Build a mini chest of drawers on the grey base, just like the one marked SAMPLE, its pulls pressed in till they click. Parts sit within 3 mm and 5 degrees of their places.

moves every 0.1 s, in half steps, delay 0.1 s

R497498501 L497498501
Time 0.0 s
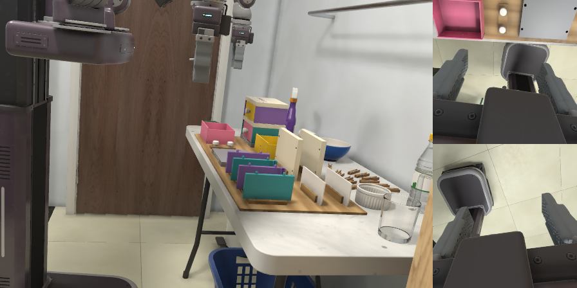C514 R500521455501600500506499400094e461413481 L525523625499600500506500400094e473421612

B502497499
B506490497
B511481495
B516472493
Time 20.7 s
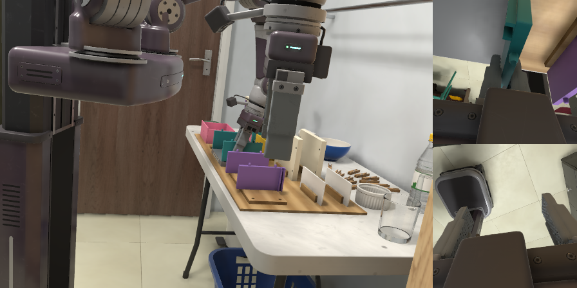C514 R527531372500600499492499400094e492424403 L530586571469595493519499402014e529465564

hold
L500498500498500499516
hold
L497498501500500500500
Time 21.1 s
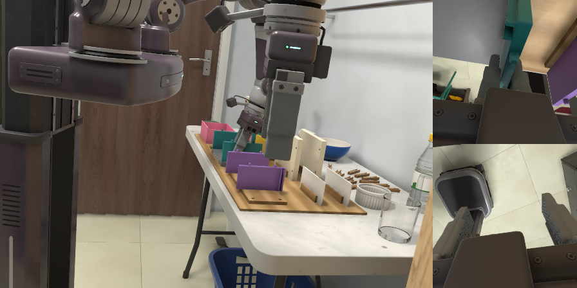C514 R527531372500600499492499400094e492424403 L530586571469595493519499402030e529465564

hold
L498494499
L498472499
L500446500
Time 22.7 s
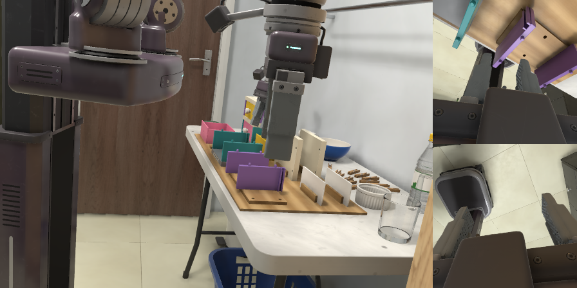C514 R527531372500600499492499400094e492424403 L546561553479597489562505422036e527444547

L540500454507464494500
L540498454507464494500
L540498454504466495500
L540498454504466495500
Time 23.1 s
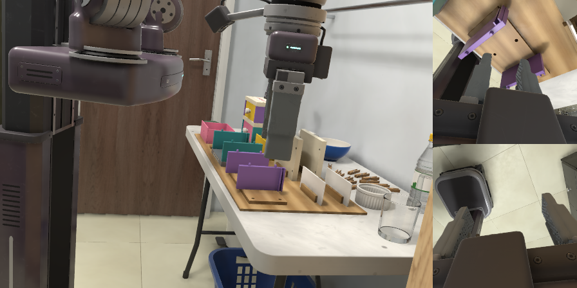C514 R527532372500600499492499400094e492423403 L555561543484598490581507441036e530445540

L537500455505464493500
L537500455505464493500
L539498456504466495500
L539498456506466496500
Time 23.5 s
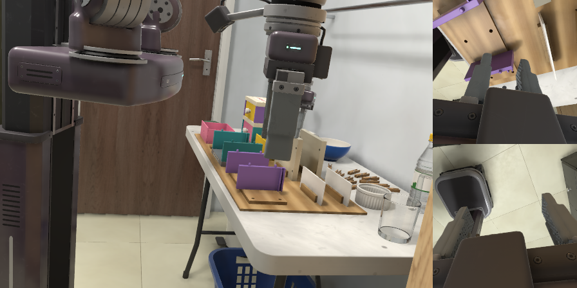C514 R527532372500600499492499400094e492423403 L564561533490599491594506466036e532446533

L539498456507464494500
L539498456505464493500
L537498455504466495500
L537500455504466495500
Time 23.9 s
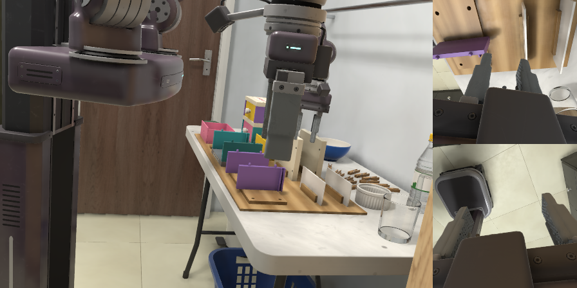C514 R527532371500600499492499400094e492423403 L573561523495600495600504492036e534448525

L535506461504468495500
L530520467504472495500
L521546477503480497500
L510566487502490496500
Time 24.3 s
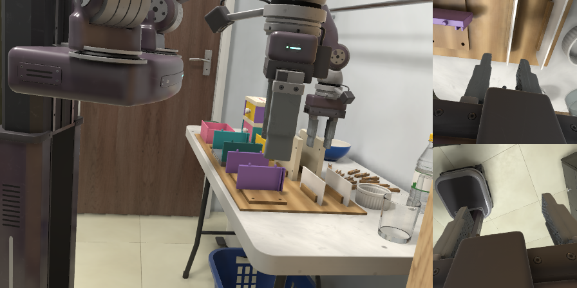C514 R527532371500600500492500400094e492423403 L580565515499600498599501515036e538455519

L502568495501496498500
L498552499
L497528503
hold
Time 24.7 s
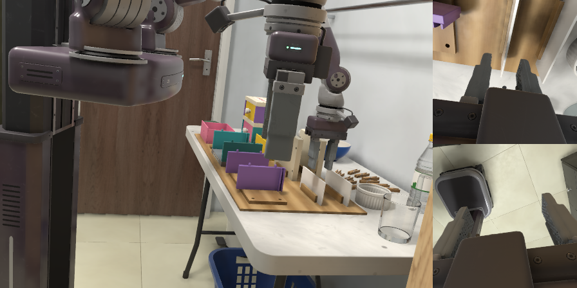C514 R527532371500600500492500400094e492423403 L581578513499600499598501518036e541464518

L497500501
hold
L498502504
L499522508501500498500
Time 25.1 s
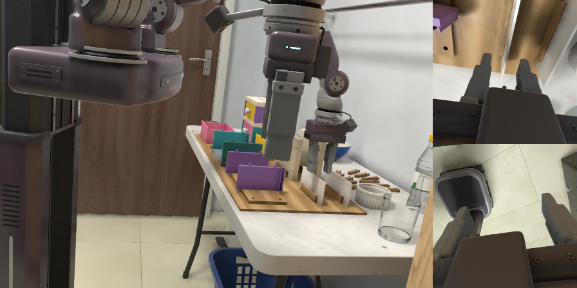C514 R527532371500600500492500400094e492423403 L581578513499600499598501518036e541464518

L497544512503500499500
L498552510
L500544504
L499526502
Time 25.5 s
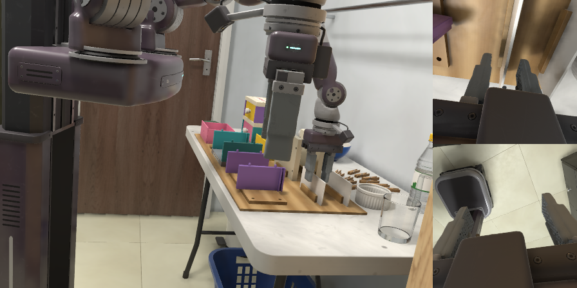C514 R527532371500600500492500400094e492423403 L581588515499600500598501518036e543473519

hold
L497498501
L497498501501500498464
hold
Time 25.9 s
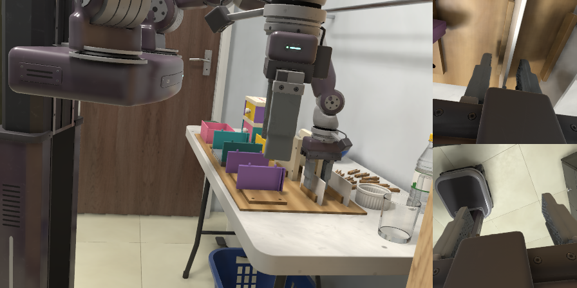C514 R527532371500600500492500400094e492423403 L581590515500600500598500518033e543474519

hold
hold
L499494502
L499476502
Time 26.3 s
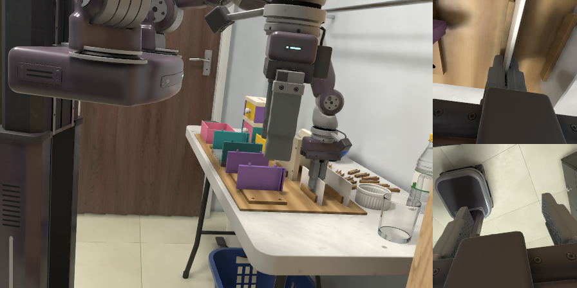C514 R527532371500600500492500400094e492423403 L581590515500600501598500518007e543473519

L499454502
L497430501
L497410501
L497400501
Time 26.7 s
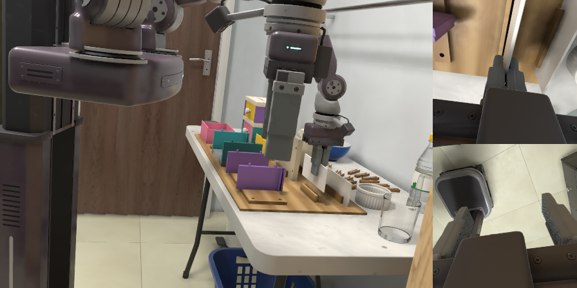C514 R527532371500600500492500400094e492423403 L581576515501600501598499518007e540461519

L496396505
L489410519499500502500
L480430539
L470454563497498501500
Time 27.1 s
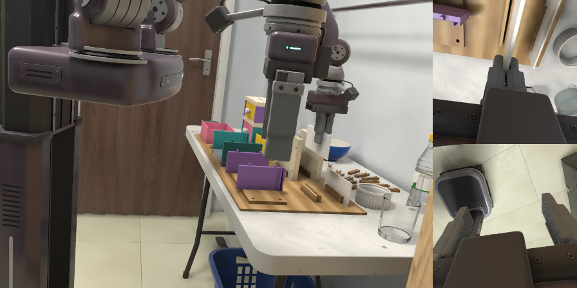C514 R527532371500600500492500400094e492424403 L579556519501600500598499518007e533446522

L460478581496498500500
L455490594
L451496601497500501500
L451500603497500501500
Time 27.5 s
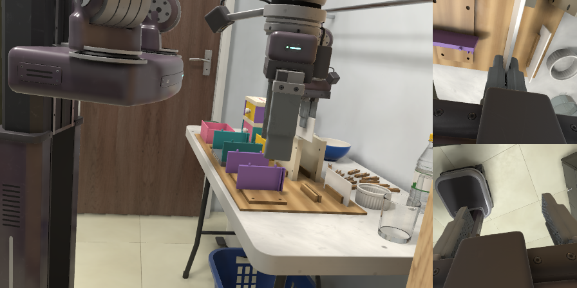C514 R527532372500600500492500400094e492424403 L570553538501600497598500518007e527440535

L451500601497500501500
L450498600497500501500
L449498602
L451498603497500501500
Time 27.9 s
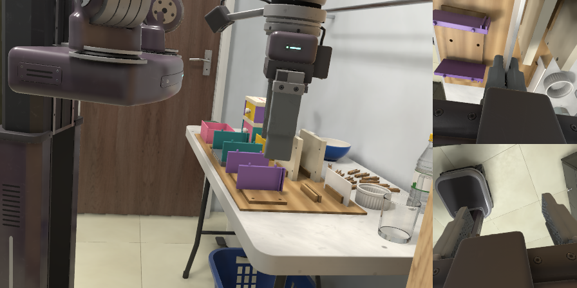C514 R527532372500600500492500400094e492424403 L559553560501600494598500518007e522438549

L451500603
L452502599497500501500
L452506595
L462524577500500500500
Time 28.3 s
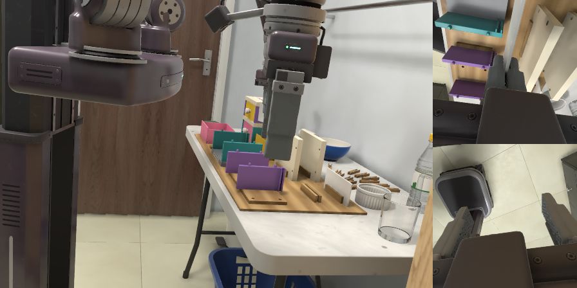C514 R527531372500600500492500400094e492424403 L549554581501600490598501518007e516440562

L471544557500500500500
L484552532
L492548514
L497530503
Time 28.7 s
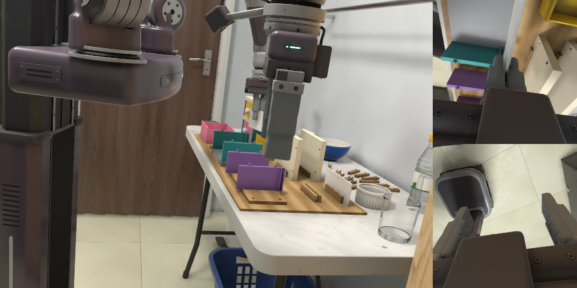C514 R527531372500600499492499400094e492424403 L545564589501599490598501518007e516448570

hold
hold
hold
L500504496502498501500
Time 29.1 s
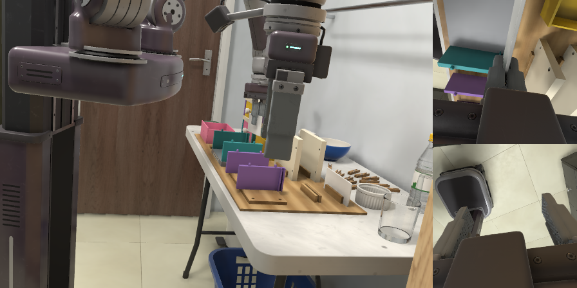C514 R527531372500600499492499400094e492424403 L545565589501600490598501518007e517449570

L500510489
L500512491501500503500
L499510497
L498512504
